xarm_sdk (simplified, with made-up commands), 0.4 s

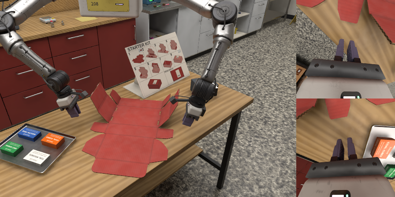R 437 -109 82, 1 28 -96, 100 -3 0, 13. L 453 404 82, -1 -28 -96, -100 4 0, 13. Base. Camera 1319 316 740, -84 -8 -53, -10 100 0
right.set_servo_cartesian([437.0, -108.9, 81.5, -179.8, -16.2, 88.0])
right.set_gripper_position(120)
left.set_servo_cartesian([452.7, 404.3, 82.3, -180.0, -16.2, -92.1])
left.set_gripper_position(120)
base.move(0.0, 0.0, 0.0)

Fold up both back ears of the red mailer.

right.set_servo_cartesian([434.5, -75.9, 25.2, -179.8, -3.0, 86.1])
left.set_servo_cartesian([458.0, 379.4, 25.5, -180.1, -3.2, -92.0])
